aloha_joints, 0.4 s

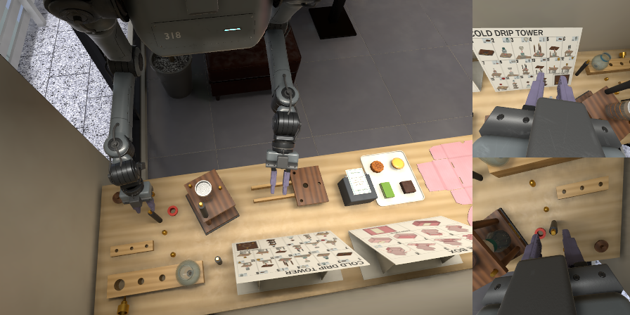R joints -28 2 9 106 -17 -63 10, 310 -290 214, 26 0 -96, 0 -100 0, 40. L joints -41 -3 -4 124 -8 -30 -10, 358 167 357, 79 -18 -59, -26 -96 -5, 26. Torso joints 747. Base. Camera 604 -8 1164, -42 7 -90, 15 99 0
[-0.718, -0.052, -0.063, 2.165, -0.145, -0.526, -0.180, 0.28, -0.481, 0.033, 0.154, 1.854, -0.293, -1.098, 0.168, 0.42, 0.747, 0.000, 0.000, 0.000]

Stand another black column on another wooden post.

[-0.718, -0.051, -0.062, 2.165, -0.146, -0.526, -0.179, 0.28, -0.461, 0.049, 0.140, 1.781, -0.271, -1.054, 0.159, 0.42, 0.747, 0.000, 0.000, 0.000]
